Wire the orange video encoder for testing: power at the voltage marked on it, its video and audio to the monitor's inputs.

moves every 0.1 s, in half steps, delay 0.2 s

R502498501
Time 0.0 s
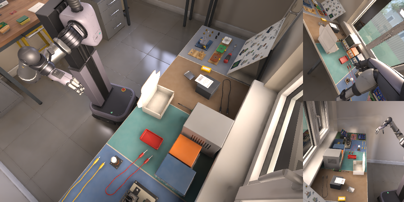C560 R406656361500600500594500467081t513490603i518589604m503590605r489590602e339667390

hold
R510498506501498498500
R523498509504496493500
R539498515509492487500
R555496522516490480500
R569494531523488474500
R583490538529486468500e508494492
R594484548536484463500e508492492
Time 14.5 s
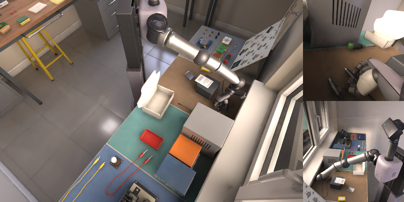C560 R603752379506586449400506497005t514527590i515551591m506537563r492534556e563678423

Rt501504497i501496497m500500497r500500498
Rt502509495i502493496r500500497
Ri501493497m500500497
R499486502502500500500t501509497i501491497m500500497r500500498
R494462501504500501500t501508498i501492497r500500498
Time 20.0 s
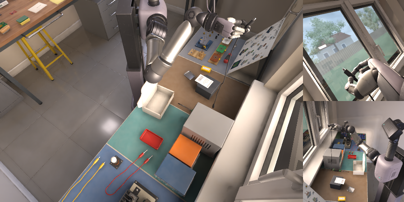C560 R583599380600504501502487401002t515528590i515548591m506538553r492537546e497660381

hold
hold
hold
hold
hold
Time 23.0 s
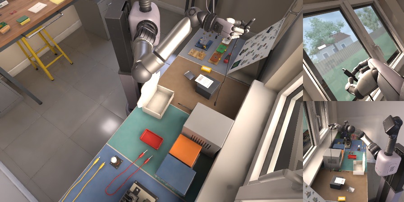C560 R582599379600504501502488401003t514528591i515548591m506538553r492537546e486642369

R563498565500490500500 B490487482
R563500567500490500500 B490487482
R566500569500490500500 B489487482
R566498571500490500500 B489487482
R566498571500490500500e563466524 B489487481
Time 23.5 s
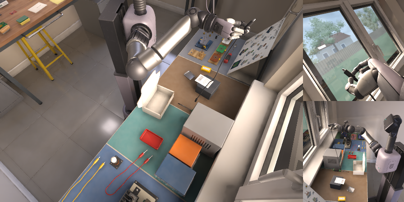C560 R582599379600505501502488401003t514528591i515548591m506538553r492537546e481631365

R568498570500490500500 B489486481
R571500572500490500500 B488486481
R571500572500490500500 B488486481
R569498574500490498500 B489486481
R569498574500490498500 B489486481
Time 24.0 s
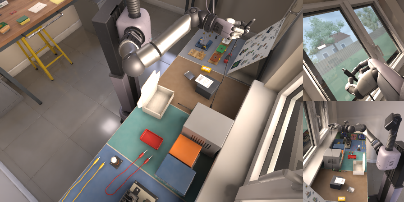C560 R582599379600505501501488401003t514528591i515548591m506538553r492537546e479624364

R571500572498490500500 B489486481
R569500572500490500500 B489486481
R567498572500490500500 B489487481
R566498571500490500500 B489487482
R566498571500490500500 B489487482
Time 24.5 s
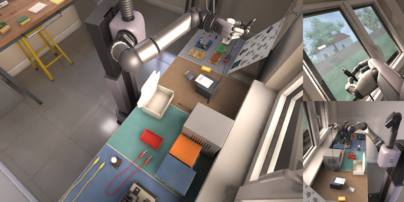C560 R582599379600504501501488401003t514528591i515548591m506538553r492537546e477619364

R566498569500490500500 B489487482
R563498565500490500500 B490487482
R563498565500490500500 B490487483
R561498566498490500500e557500542 B490488484
R560500564500490500500t502506497i501496498 B490489484
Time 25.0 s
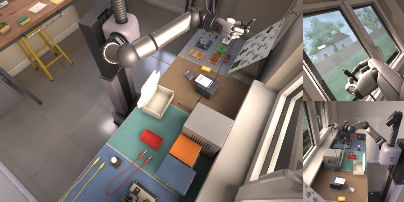C560 R582599379600504501501488401003t514528591i515548591m506538553r492537546e475616367

R556498563500492500500 B491489484
R555498559500492500500 B492489485
R552500555500492500500 B492489486
R549500552498492500500 B492490487
R547498552498492499500 B492490487
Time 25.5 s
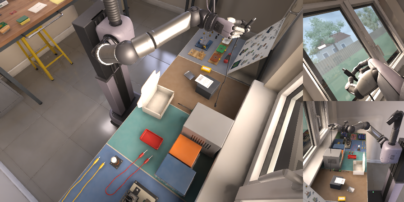C560 R583599380600505501502488401002t515528590i516548591m506538553r492537546e474616370

R545498549500494498500 B493491488
R542498546500494500500 B493492488
R539500542500494500500 B494493489
R536498539 B494493490
R534498537500494500500 B495493492
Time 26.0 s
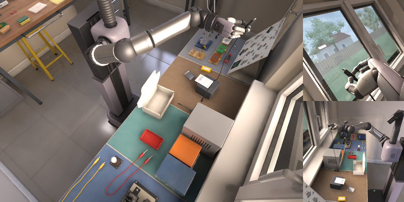C560 R583599380600505501502488401002t515528590i516548591m506538553r492537546e472617374

R530498532 B495494492
R525498529500496500500 B496495493
R523500525 B497496494
R520500524500498500500 B497496495
R517500519500498500500 B497497496
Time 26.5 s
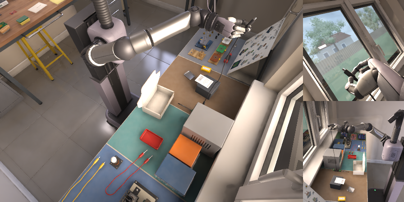C560 R583599380600505502502488401002t515528590i516548591m506538553r492537546e471618378

R512498516 B498497497
Rt501505498i501495497 B499498498
R506498509500498500500
hold
hold
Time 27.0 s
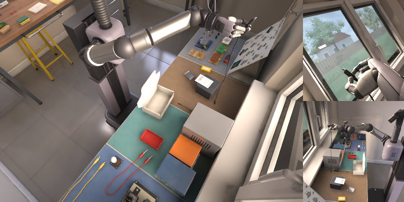C560 R584599381600505501502488401002t515528590i516548591m506538553r492537546e471619381

hold
hold
hold
hold
hold
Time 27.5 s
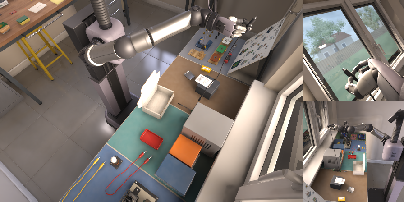C560 R584599381600505502503488401002t515528590i516548591m506538553r492537546e472619381

hold
hold
hold
hold
hold
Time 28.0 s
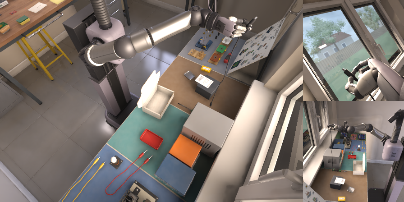C560 R584599381600505502503488401002t515528590i516548591m506538553r492537546e472619381

hold
hold
hold
hold
hold
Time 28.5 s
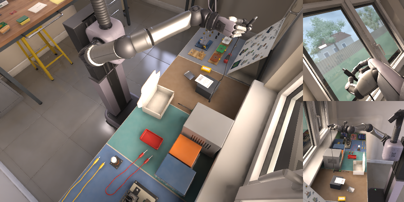C560 R584599381600505502503488401002t515528590i516548591m506538553r492537546e472619381

hold
hold
hold
hold
hold
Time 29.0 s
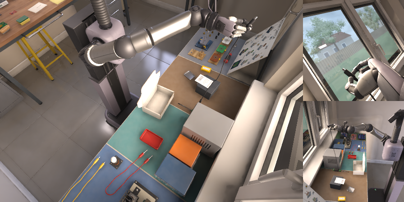C560 R584599381600505502503488401002t515528590i516548591m506538553r492537546e472619381

hold
hold
hold
hold
hold
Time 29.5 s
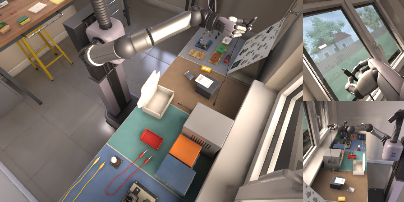C560 R584599381600505502503488401002t515528590i516548591m506538553r492537546e472619381

hold
hold
hold
hold
hold
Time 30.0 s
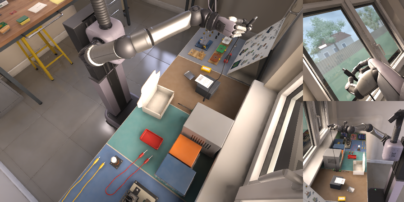C560 R584599381600505502503488401002t515528590i516548591m506538553r492537546e472619381

hold
hold
hold
hold
hold
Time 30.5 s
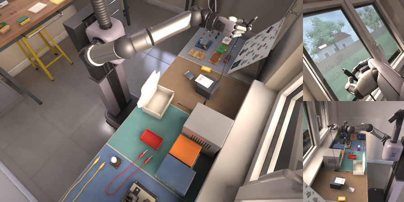C560 R584599381600505502503488401002t515528590i516548591m506538553r492537546e472619381

hold
hold
hold
hold
hold
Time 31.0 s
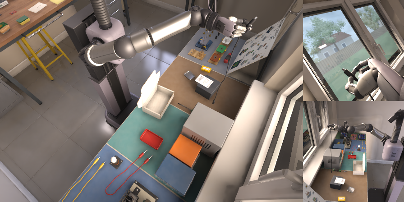C560 R584599381600505502503488401002t515528590i516548591m506538553r492537546e472619381

R479496513499502504500
R456496523498506509500
R435494528497510515500
R426494526498512519500
R422494519499514523500t501506498i501494496
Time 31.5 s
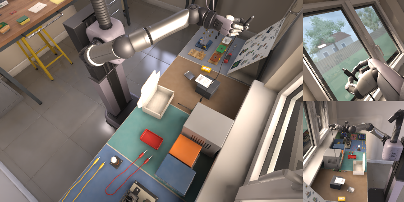C560 R581599383600507500501487401002t515528590i516548591m506538553r492537546e470617380

R425498512498516527500t501507498i501493496
R426500499499520531500t501508497i501492495
R428502491500520533500t501509496i501491495
R429502480500522533500t502510495i502490494
R434504473502520533500t502511495
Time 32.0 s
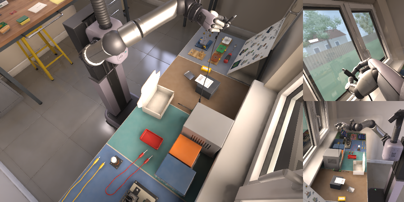C560 R566599385597524489493486401002t515529591i516548591m506538553r492537546e462610378

R438506463501520531500i502490494
R441506459503518528500
R446508453502518526500t502507498i500492496
R451510450504516524500t502504499i500495498
R454512447503514520500
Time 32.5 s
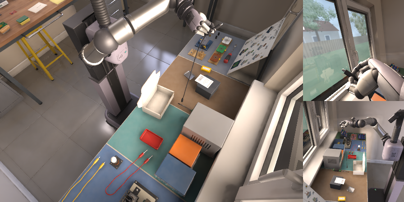C560 R553601377587544477483484403001t514529590i516548591m506538553r492537546e456606376

R461512448504510518500i501495497
R472508461
R485504479501504506500
R495500495
hold
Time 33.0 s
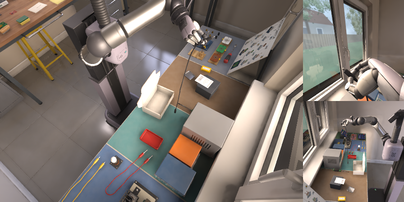C560 R545604367579554472477483404002t515528591i515548591m506538553r492537546e451606371

hold
hold
hold
R496498501
hold
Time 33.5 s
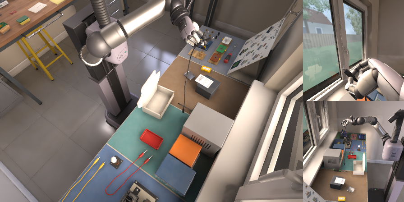C560 R544604367579555471477483404002t515528591i515548591m506538553r492537546e450606371

hold
R499498502
hold
hold
hold
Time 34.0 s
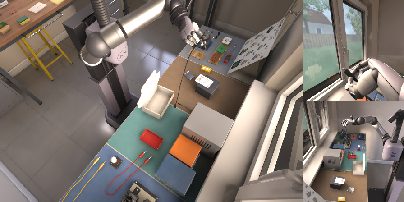C560 R544604366579555471477483404002t515528591i515548591m506538553r492537546e450606371

hold
hold
hold
hold
hold
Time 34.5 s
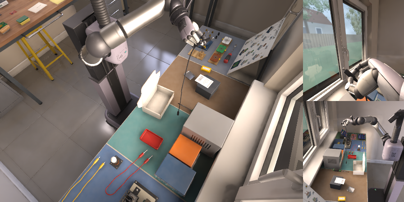C560 R544604366579555471477483404002t515528591i515548591m506538553r492537546e450606371

hold
hold
hold
hold
hold
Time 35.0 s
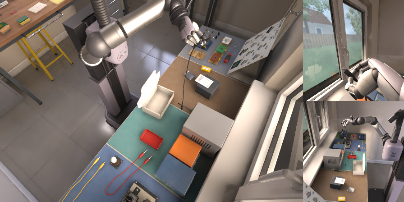C560 R544604366579555471477483404002t515528591i515548591m506538553r492537546e450606371

hold
hold
hold
hold
hold
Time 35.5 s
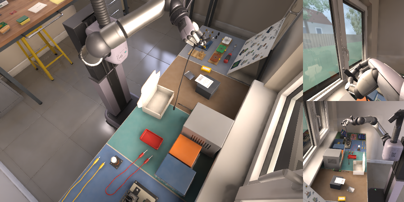C560 R544604366579555471477483404002t515528591i515548591m506538553r492537546e450606371

hold
hold
hold
hold
hold
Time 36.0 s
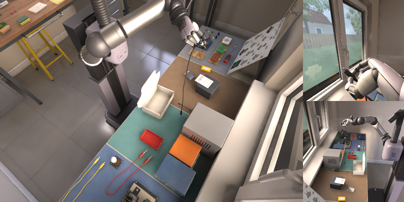C560 R544604366579555471477483404002t515528591i515548591m506538553r492537546e450606371

hold
hold
hold
hold
hold
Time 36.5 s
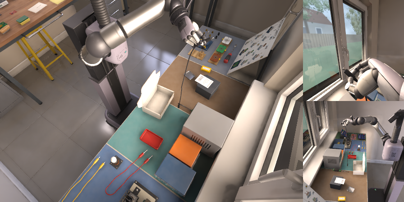C560 R544604366579555471477483404002t515528591i515548591m506538553r492537546e450606371

hold
hold
hold
hold
hold
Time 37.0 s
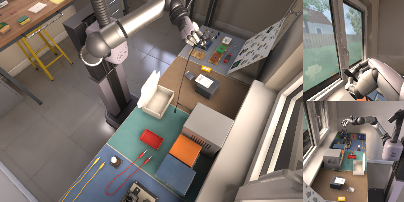C560 R544604366579555471477483404002t515528591i515548591m506538553r492537546e450606371

hold
hold
hold
hold
hold
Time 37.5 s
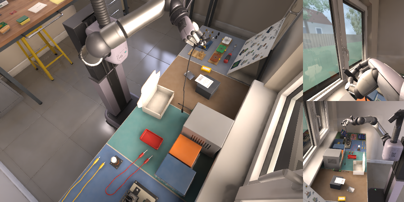C560 R544604366579555471477483404002t515528591i515548591m506538553r492537546e450606371

hold
hold
hold
hold
R489522490e492514477
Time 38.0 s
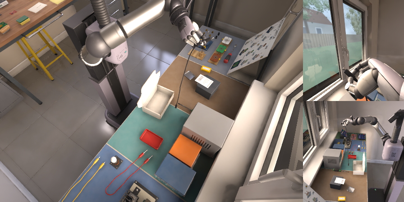C560 R544604366579555471477483404002t515528591i515548591m506538553r492537546e450606371

R480548476
R465576455502500501500
R455592439507502504500
R444598429510502506500
R439600424513504509500t500507496
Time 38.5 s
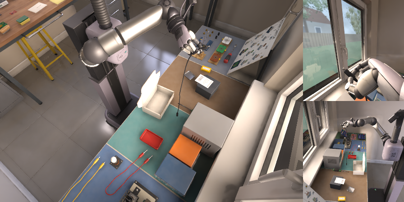C560 R540614360578555471477484404002t515528591i515548591m506538553r492537546e445610363

R437600425514504509500t500508496i501493497
R435600427517504510500t501509496i502492496
R433604436519506510500t502509495i502491495
R431606443519506512500t502510495i502490494
R431610453521506511500t502511495
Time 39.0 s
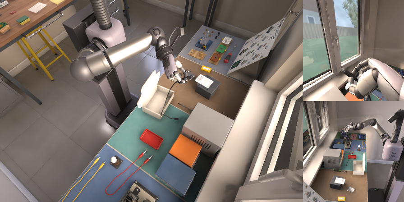C560 R528632346575562475475491404001t514529590i516548591m506538553r492537546e435617352

R431614461522506513500
R431618469522506513500e441560469
R431620477522506513500e444560474
R433622485522506513500e445560478
R436624491524508513500
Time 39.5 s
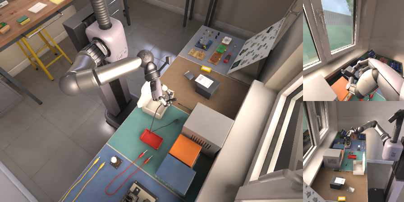C560 R514655337568571481471502404001t514529590i518548591m506538553r492537546e422628344

R439626496523506511500
R444628497521506511500t503509495
R450630496521506509500t503506497i499494496
R455632492519506510500t503504498i498495497
R466634488518506508500
